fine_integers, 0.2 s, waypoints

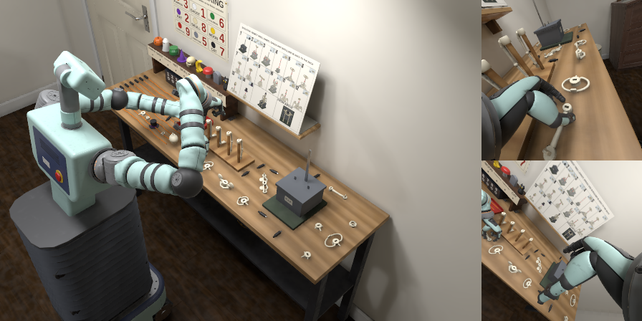R 407 -329 416, 0 0 -100, 100 0 0, 61, tips 13 -11 103, 13 89 104, 5 37 63. L 529 -86 16, -37 -19 -91, -47 88 0, 16, tips 13 -20 104, 13 -59 105, 5 -37 62. Base. Camera -415 -1297 1409, 51 52 -68, 72 -70 1
40704,-32922,41618,22193,22215,-20,6073,1273,-1061,10321,1310,8879,10393,503,3663,6262,52860,-8593,1606,6576,-26431,1412,1595,1278,-1961,10411,1259,-5949,10490,518,-3681,6244,0,0,0

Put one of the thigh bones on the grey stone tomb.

40689,-32916,41608,22186,22211,-8,6065,1258,-1031,10331,1384,8896,10429,485,3698,6271,52837,-8620,1412,6583,-26434,1411,1584,1278,-2061,10411,1237,-5972,10491,454,-3677,6225,0,0,0
